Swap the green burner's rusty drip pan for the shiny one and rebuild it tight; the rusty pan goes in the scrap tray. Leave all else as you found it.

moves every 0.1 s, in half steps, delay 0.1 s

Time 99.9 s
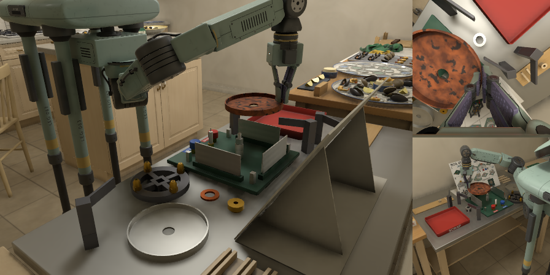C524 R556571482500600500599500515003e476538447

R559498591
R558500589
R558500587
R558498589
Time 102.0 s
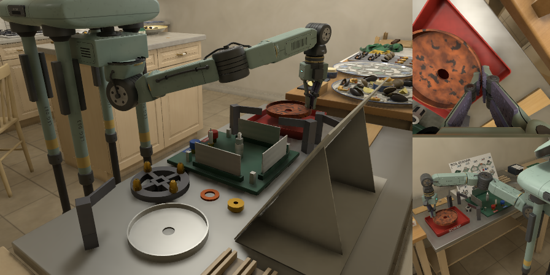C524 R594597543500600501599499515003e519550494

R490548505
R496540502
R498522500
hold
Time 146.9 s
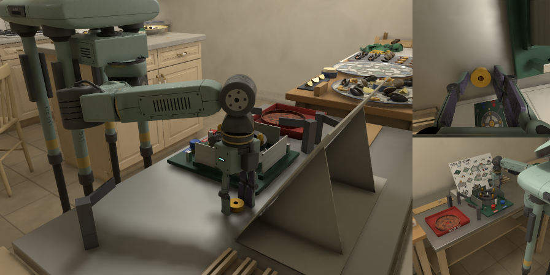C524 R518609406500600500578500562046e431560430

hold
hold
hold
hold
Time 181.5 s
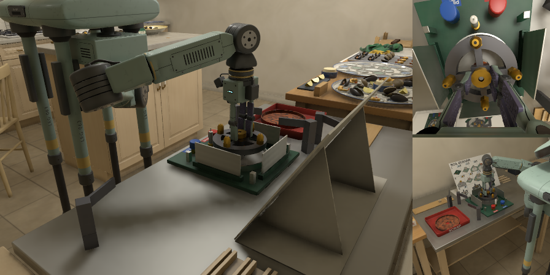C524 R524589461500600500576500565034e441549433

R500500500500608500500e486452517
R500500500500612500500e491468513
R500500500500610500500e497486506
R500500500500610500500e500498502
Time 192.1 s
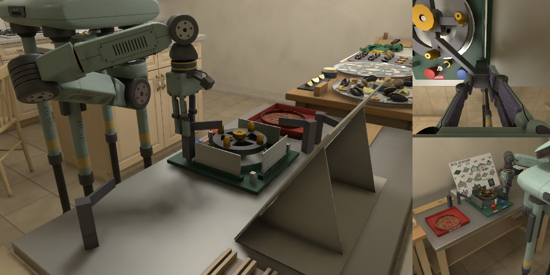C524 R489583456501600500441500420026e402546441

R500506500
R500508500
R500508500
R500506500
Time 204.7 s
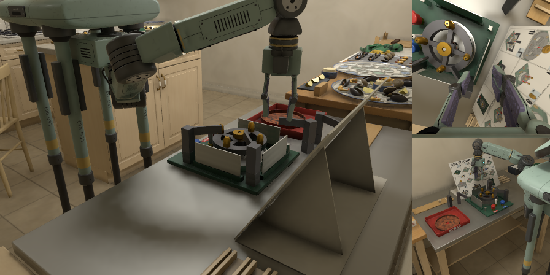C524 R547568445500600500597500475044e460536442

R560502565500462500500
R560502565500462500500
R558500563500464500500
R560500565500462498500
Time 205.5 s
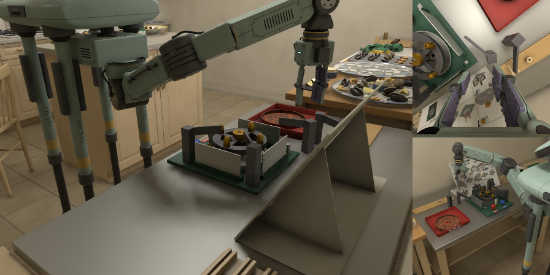C524 R573568472499600500595501532044e488538456

R525562526500484498500
R509560511
R502542504
R500520498
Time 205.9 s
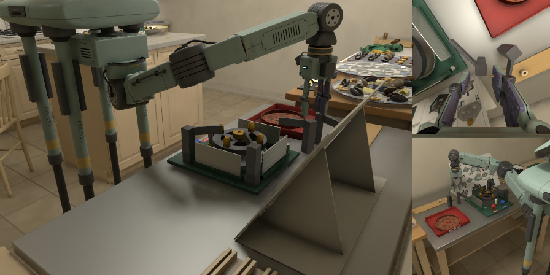C524 R577580477500600500591500541044e493543457

hold
hold
hold
R500524500
R500546500
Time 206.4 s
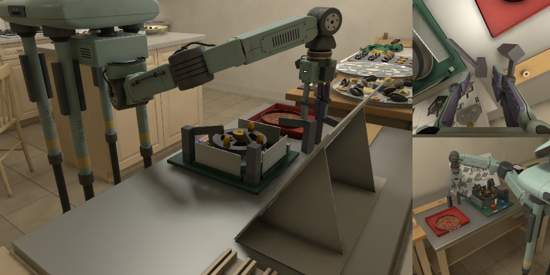C524 R577582477500600500591500541044e493545456

R500548500
R500534500500502500500
R500518500
R500506500
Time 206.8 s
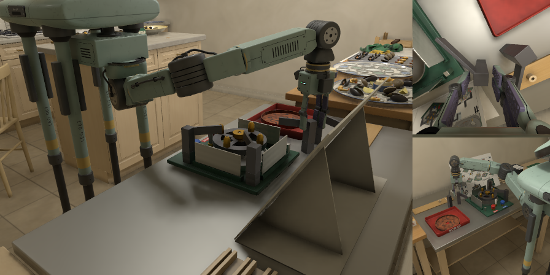C524 R577590477500600500592500540044e492549454

hold
R500500500500500500471
hold
hold
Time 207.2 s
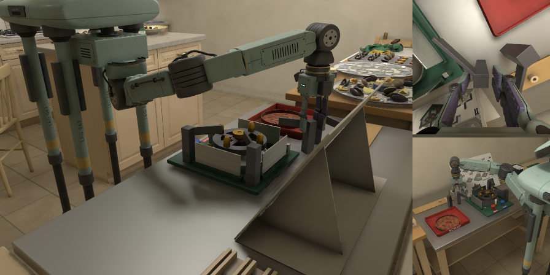C524 R577591477500600500592500540042e492549454

hold
hold
hold
hold
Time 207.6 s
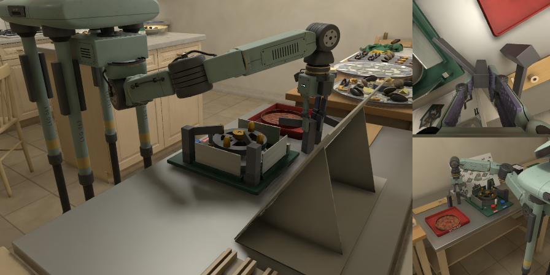C524 R577591477500600500592500540026e492549454

hold
hold
hold
hold
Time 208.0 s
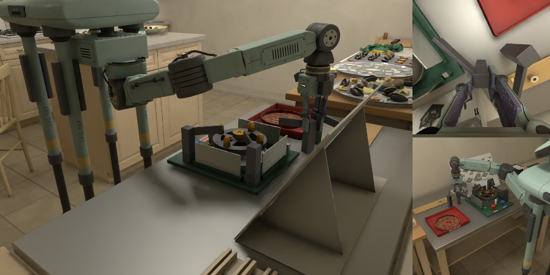C524 R577591477500600500592500540026e492549454

hold
R500480500
R498458498500498500500
R487438493500490500500
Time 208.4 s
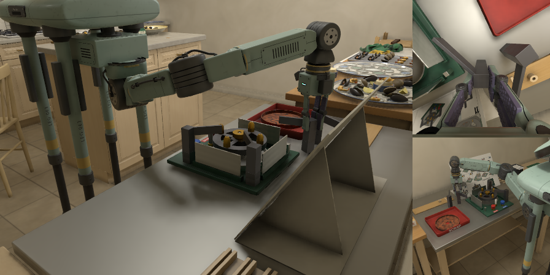C524 R577589477500600500592500540026e492549454

R475428486500480500500
R466444479500474500500
R462468475500470500500
R459486474500466500500
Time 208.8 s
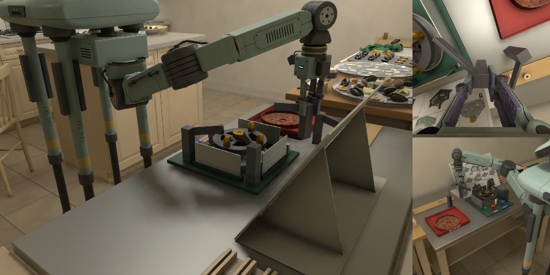C524 R572577474500600500584500554026e489543454

R460492476500466502500
R459496474500466502500
R462498475500468500500
R468504481500476500500
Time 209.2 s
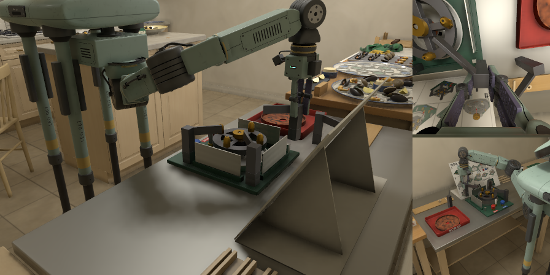C524 R563576468500600500568500573026e481544448

R479506488500482502500
R489504495
hold
R500496500500500500500
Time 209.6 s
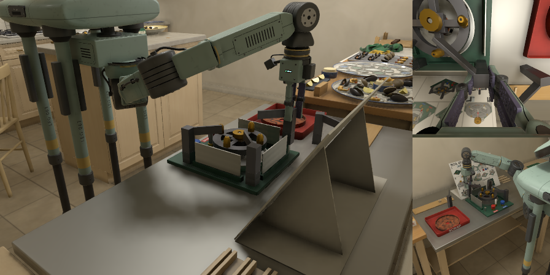C524 R559578466500600500560500580026e476545444

R500496500
hold
R500498500
R500500500
R500504500
R500508500
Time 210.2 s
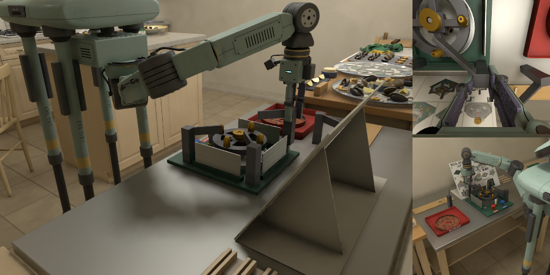C524 R559578466500600500560500580026e476546444

R500508500
R500506500
R498506500
R498506500
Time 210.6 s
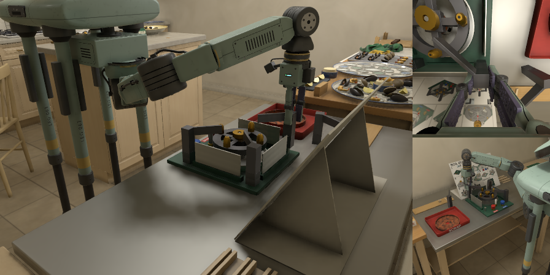C524 R559581466500600500560500580026e476547444

R500508500
R500508500
R500506502
R498506500
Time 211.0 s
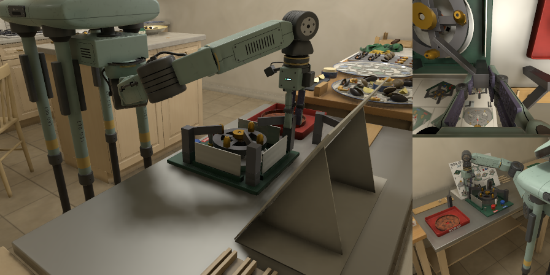C524 R559583466500600500560500580026e476548443

R498506500
R500506500
R500506500
R500506500
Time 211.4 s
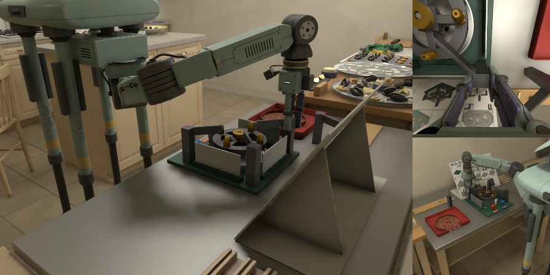C524 R559585466500600500560500580026e476549442

R500504500
hold
hold
R500496500
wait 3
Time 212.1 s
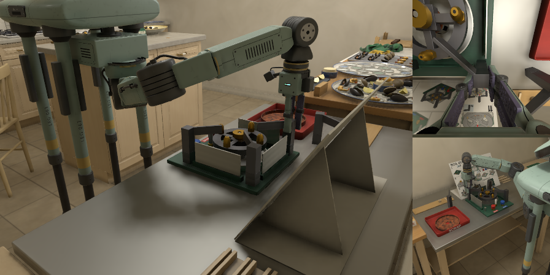C524 R559586466500600500560500580026e476550442

R500500500500500500512
hold
hold
hold
hold
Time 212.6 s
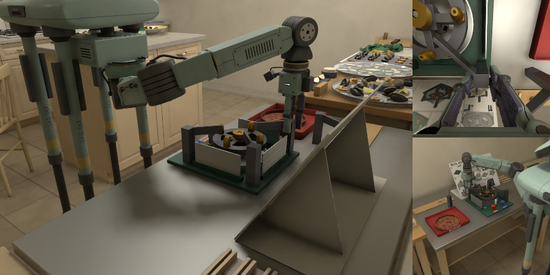C524 R559586466500600500560500580032e476550442

hold
R500492500
R500472500
R500446502
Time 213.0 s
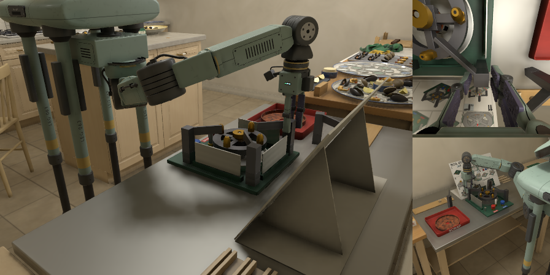C524 R559585466500600500560500580038e476549442

R502420504
R516414517500496500500
R544448544500488500500
R569482568500482500506
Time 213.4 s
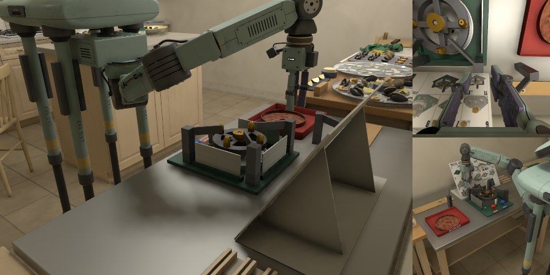C524 R562569468500600500558500582038e479542447

R579500577500480500500
R579502575500480500500
R579500577500480500500
R571514570498482498500
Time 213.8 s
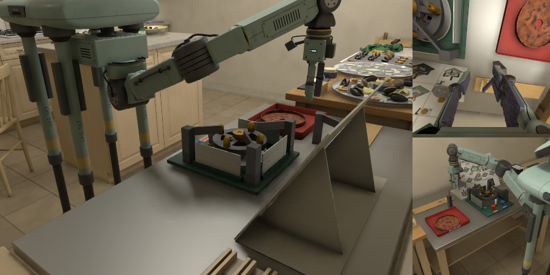C524 R578568484499600501545500589044e496541461

R553544551498486498500
R533564529500492498500
R515562511
R505546506
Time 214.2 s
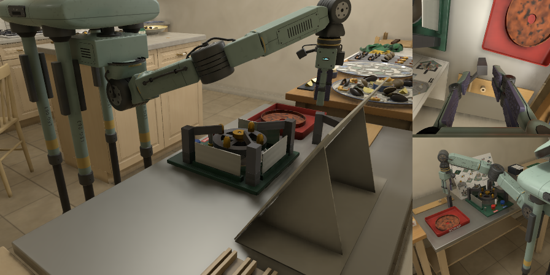C524 R588576493499600500538500593044e506544471

R498520500
hold
hold
hold
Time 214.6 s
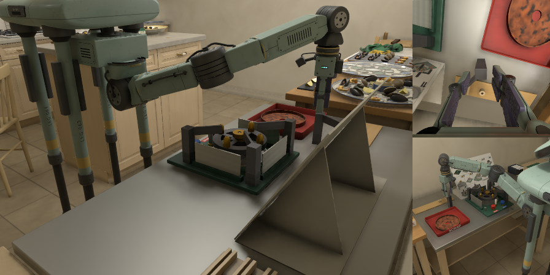C524 R588581494500600500537500593044e506547469

R502514500
R502526498
R500536498
R500536500
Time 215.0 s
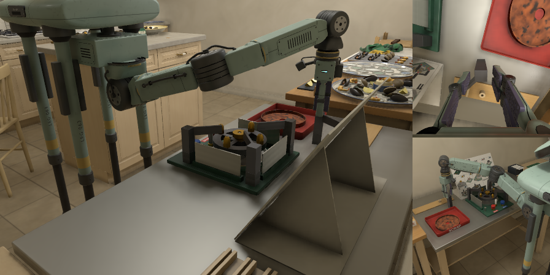C524 R589585494500600500537500593044e506548468

R500530500
R500522498
hold
R500502500
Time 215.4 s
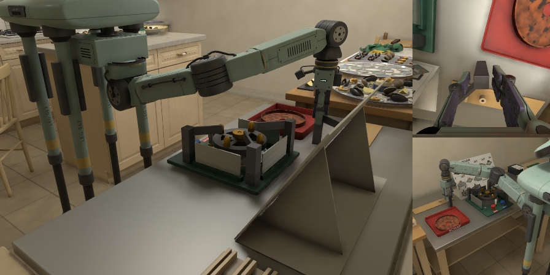C524 R589591494500600500537500593044e505552466

R500500502500500500471
hold
hold
hold
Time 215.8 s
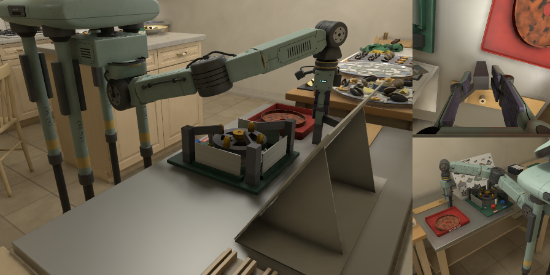C524 R589591494500600500537500593037e505552466

hold
hold
hold
hold
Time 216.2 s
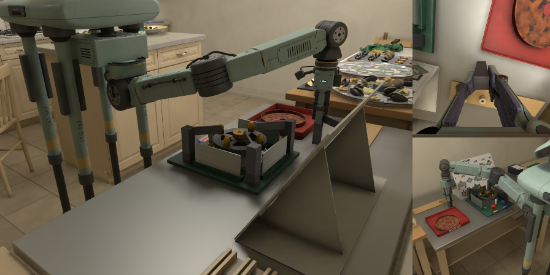C524 R589591494500600500537500593026e505552466

hold
hold
hold
hold
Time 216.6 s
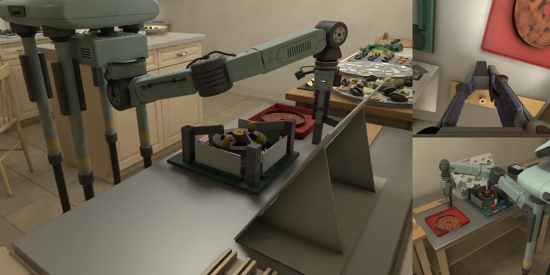C524 R589591494500600500537500593026e505552466

R494478501
R486454501500502500500
R458436502500506500500
R430430501500508500500
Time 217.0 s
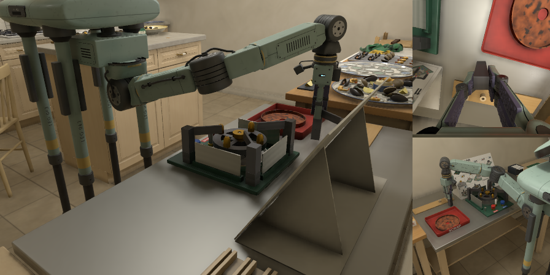C524 R586585494500600500539500592026e505550466

R408440501500508500500
R400454501500508500500
R398462503500510500500
R396462504500510502500
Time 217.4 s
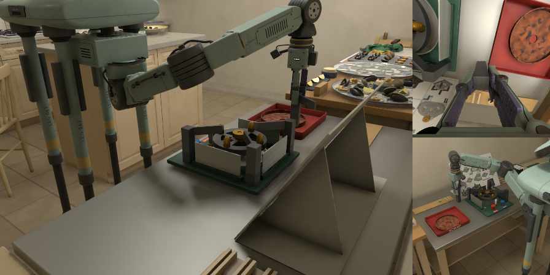C524 R567575494501600500544500590026e492543456

R394460504500510502500
R394460502500510502500
R394462502500510502500
R394466504500510502500
